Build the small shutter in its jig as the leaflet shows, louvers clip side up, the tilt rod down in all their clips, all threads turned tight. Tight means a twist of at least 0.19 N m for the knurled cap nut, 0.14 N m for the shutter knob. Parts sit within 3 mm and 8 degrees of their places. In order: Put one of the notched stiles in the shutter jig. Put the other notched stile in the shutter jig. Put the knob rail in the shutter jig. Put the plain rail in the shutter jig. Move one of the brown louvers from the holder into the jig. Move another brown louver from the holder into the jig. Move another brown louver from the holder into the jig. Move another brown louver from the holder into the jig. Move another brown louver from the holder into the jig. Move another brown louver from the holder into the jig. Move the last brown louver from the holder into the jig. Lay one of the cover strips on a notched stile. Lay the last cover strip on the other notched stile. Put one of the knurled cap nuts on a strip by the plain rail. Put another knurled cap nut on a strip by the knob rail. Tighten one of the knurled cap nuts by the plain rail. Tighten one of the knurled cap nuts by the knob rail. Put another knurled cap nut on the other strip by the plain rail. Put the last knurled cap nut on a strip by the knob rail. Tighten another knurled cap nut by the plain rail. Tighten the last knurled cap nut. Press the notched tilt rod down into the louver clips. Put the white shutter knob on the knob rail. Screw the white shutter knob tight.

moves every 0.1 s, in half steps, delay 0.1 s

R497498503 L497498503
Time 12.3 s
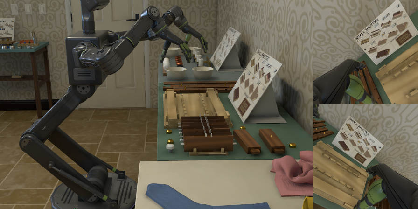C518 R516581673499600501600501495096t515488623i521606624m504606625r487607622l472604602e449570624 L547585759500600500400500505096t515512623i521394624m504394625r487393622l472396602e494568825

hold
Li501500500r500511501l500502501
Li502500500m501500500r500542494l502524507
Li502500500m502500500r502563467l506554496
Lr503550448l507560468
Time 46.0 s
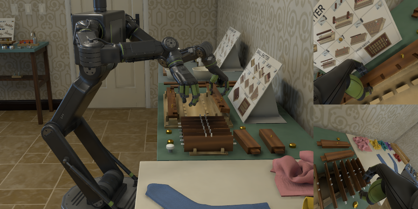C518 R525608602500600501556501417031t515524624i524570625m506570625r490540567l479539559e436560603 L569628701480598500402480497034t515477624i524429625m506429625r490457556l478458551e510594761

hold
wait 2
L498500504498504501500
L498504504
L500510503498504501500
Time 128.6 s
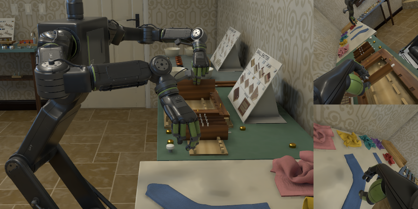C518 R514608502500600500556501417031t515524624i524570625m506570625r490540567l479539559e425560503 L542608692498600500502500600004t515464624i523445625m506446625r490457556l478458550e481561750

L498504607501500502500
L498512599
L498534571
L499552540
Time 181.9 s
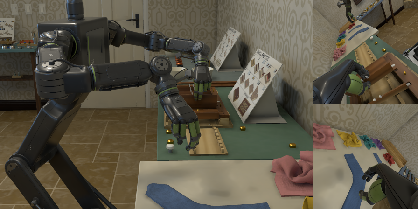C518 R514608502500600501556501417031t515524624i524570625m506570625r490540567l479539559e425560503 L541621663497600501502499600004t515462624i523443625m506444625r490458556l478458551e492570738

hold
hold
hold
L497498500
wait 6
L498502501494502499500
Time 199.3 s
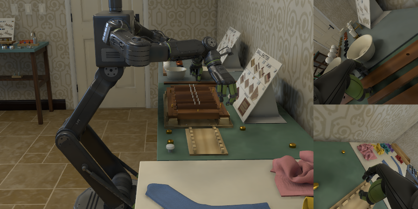C518 R561609606500600500549500413031t515524624i524570625m506570625r490540567l479539559e479558594 L562644833500600502496502400035t514480624i524431625m507430625r490460561l479460556e494580841

L498478501r500500497l500500498
L497474500l500500498
R497498500 L499472498r500499497l500500498
L498474501
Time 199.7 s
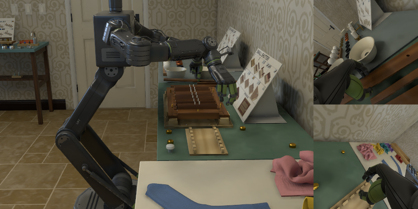C518 R561608606500600500548501412031t515524624i524570625m506570625r490540567l479539559e479558594 L562640833500600502496502400035t514480624i524431625m506431625r490460558l479460553e493578841

L498482501l500499498
L498490501
Lt503476494r499499499
hold
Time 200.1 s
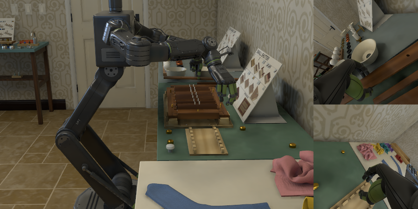C518 R561608606500600500548501412031t515524624i524570625m506570625r490540567l479539559e479558594 L562637833500600502496502400035t514480624i524431625m506431625r490459557l478459551e493578842

hold
L499482498e503488503
L499464498
L498442501
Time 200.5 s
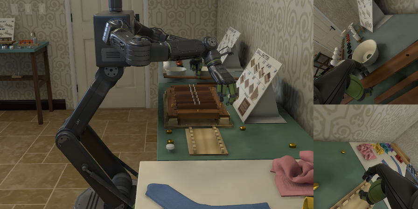C518 R561608606500600500548501412031t515524624i524570625m506570625r490540567l479539559e479558594 L562634833501600502496502400035t515480624i524431625m506431625r490458556l478459551e494575842

L498422501
L498404501
L499396498
L497394497e508460507
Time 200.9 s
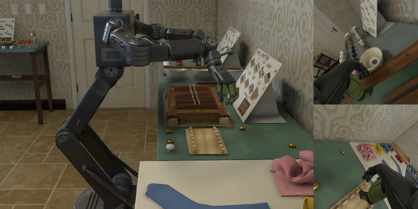C518 R561608606500600500548501412031t515524624i524570625m506570625r490540567l479539559e479558594 L562615833501600502496502400035t515480624i524431625m506431625r490458556l478459551e494570844

L497400493500502500500e512432508
L492422465500512500500e511428507
L486446432499524498500e513440500
L482472407500532500500e519462492
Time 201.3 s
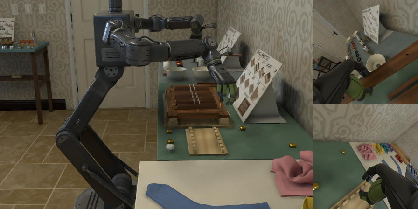C518 R561608606500600500548500412031t515524624i524570625m506570625r490540567l479539559e479558594 L560598825502600502487502401035t515480624i524431625m506431625r490458556l478459551e496556846

L480490398500536500500e526484484
L482496394499536498500e534496475
L482498394497536500500e539484472
Re500500500 L482500394498536501500e542466466
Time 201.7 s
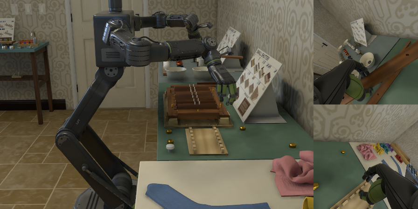C518 R561608606500600500548501412031t515524624i524570625m506570625r490540567l479539559e479558594 L557596805503600501464502407035t515480624i524431625m506431625r490458556l478459551e501553843

L480498395500538500500e546456458
L480496395499538498500e545448454
L481498397497536500500e544444447
L487498398498536501500t501477494i498512496r500499499e545442435
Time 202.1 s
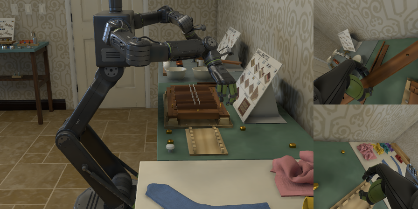C518 R561609606500600500548501412031t515524624i524570625m506570625r490540567l479539559e479558594 L553597778503600500436502423035t515480624i524431625m506431625r490458556l478459551e513541831

L497496397498536501500e545456431
L510496397497536500500e541478433
L521498398497536500500e539494433
L528498401497538500500e534500434
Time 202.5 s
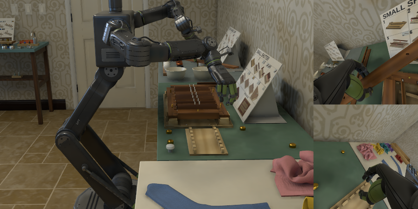C518 R561609606500600501548501412031t515524624i524570625m506570625r490540567l479539559e479558594 L555597755502600499418502443035t514480624i523431625m506431625r490457556l478459551e523535815

L529498399499538498500e531502434
L531496401499536498500e527502435
L529498399497536500500e524512437
L528498401496536498500e521520440
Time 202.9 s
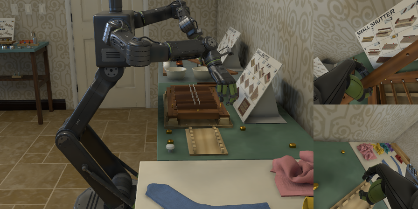C518 R561609606500600501548501412031t515524624i524570625m506570625r490540567l479539559e479558594 L562597732502600499405501468035t514480624i523431625m506431625r490457556l478459551e529536800

L529498399496538498500e518518437
L532504402497538500500e514514435
L531514408499534498500
L520546432497524497500
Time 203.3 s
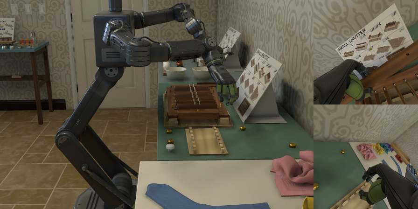C518 R561609606500600500548501412031t515524624i524570625m506570625r490540567l479539559e479558594 L569598713501600497400501493035t514480624i523431625m506431625r490457556l478459551e532538790

L510578464496514498500
L504590492e505552483
L501582504
L499562506499500498500
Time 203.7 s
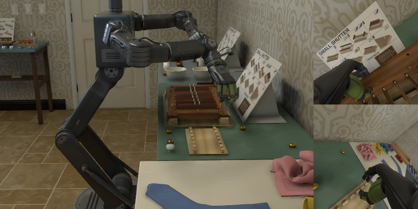C518 R561609606500600501548501412031t515524624i524570625m506570625r490540567l479539559e479559594 L571616705501600496400501502035t514480624i523431625m506431625r490457556l478459551e534550782

L497538503
L497518503
hold
hold
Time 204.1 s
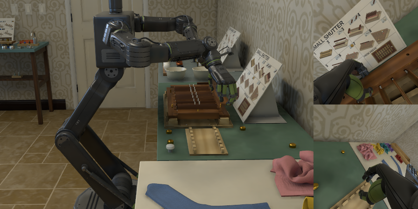C518 R561609606500600501548501412031t515524624i524570625m506570625r490540567l479539559e479559594 L571622705502600496400502502035t514480624i523431625m506431625r490457556l478459551e534553781

hold
hold
hold
L498496504
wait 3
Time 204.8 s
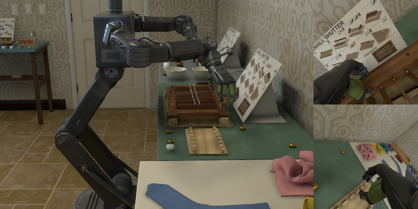C518 R561609606500600501548501412031t515524624i524570625m506570625r490540567l479539559e479559594 L571622706502600496400502502035t514480624i523431625m506431625r490457556l478459551e534553782

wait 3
L498502501503500500500
L498506501504500502500
L498512501504500502500
L497514503
L495512504
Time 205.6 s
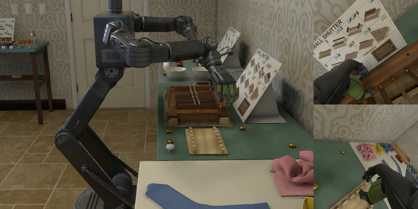C518 R561609606500600501548501412031t515524624i524570625m506570625r490540567l479539559e479559594 L571624705501600499400501502035t514480624i523431625m506431625r490457556l478459551e534554780

L494506502
L491502502
L488502502
L491502502
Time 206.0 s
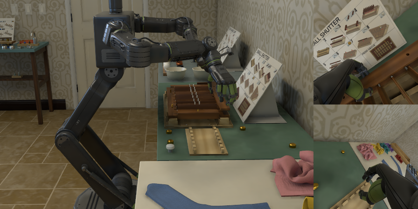C518 R561609606500600501548501412031t515524624i524570625m506570625r490540567l479539559e479559594 L570626706501600499400501502035t514480624i523431625m506431625r490457556l478459551e534555780

L497502503
L500502503
L501502502
L501506502
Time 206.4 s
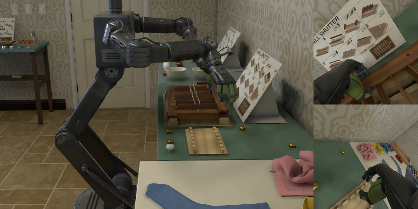C518 R561609606500600501548501412031t515524624i524570625m506570625r490540567l479539559e479559594 L570627706501600499400501502035t514480624i523431625m506431625r490457556l478459551e534556780

L498510501
L497512503
L497510503
L497508503
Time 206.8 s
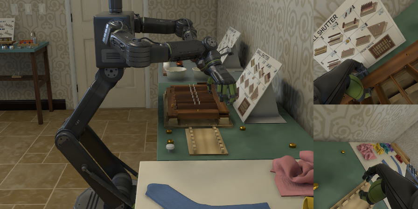C518 R561609606500600501548501412031t515524624i524570625m506570625r490540567l479539559e479559594 L570630706501600499400501502035t514480624i523431625m506431625r490457556l478459551e533558780

L498504501e499500496
Le499498496
hold
L497500503
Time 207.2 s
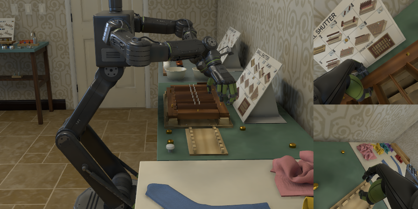C518 R561608606500600501548501412031t515524624i524570625m506570625r490540567l479539559e479558594 L570631706501600499400501502035t514480624i523431625m506431625r490457556l478459551e533558779

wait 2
Lt501488498i499506499m500506498
Lt500501500i500501500m500501500
Lt500502500i500498500m500498500
Lt500504500i500496500m500496500
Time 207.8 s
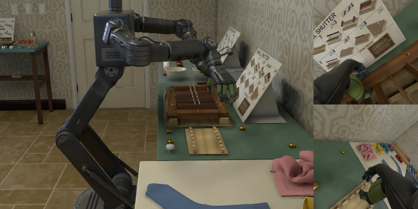C518 R561609606500600501548501412031t515524624i524570625m506570625r490540567l479539559e479558594 L570631706501600499400501502038t514483624i523430625m506430625r490457556l478459551e533558779

Lt500503500i500496500m500496500
Li500497500m500496500r500500501
Lt500499500i500497500m500496500r500503503l501502503
Lt501498500r500502506l500502505
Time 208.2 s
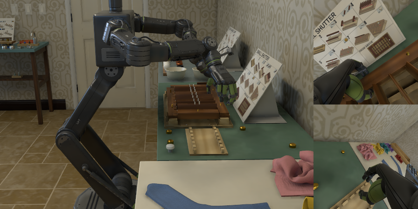C518 R561609606500600501548501412031t515524624i524570625m506570625r490540567l479539559e479558594 L570631706501600499400501502045t514485624i523425625m506425625r490458557l479459552e533558779

L498490501r500501504
L498476501r500500503
L499458511500504500500r500500502l501500502
L498442527500510500500i500499500r500500502e502456534
